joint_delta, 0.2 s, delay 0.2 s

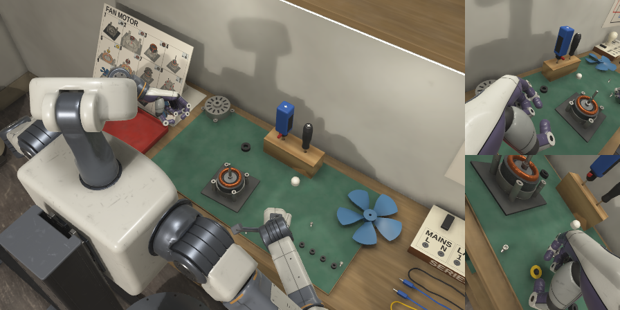R joints 2 58 -43 128 23 -51 30, 373 -192 831, 0 0 -100, 86 51 0, 19, tips 17 23 106, 17 70 107, 6 43 74, -10 40 66, -21 39 60. L joints 5 52 -8 112 91 -60 12, 453 208 982, -24 -67 -71, -94 34 0, 10, tips 18 -29 106, 18 -65 108, 7 -43 74, -10 -40 66, -22 -39 59. Torso joints 767. Base. Camera -198 -523 2085, 47 38 -80, 60 -80 -2

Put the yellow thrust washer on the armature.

R488487496479477518500501t500500500i500500500m500501500r500500500l500500500 L498500501500501500498500t500500500i500500501m500500500r500500500l501500499 B500500500
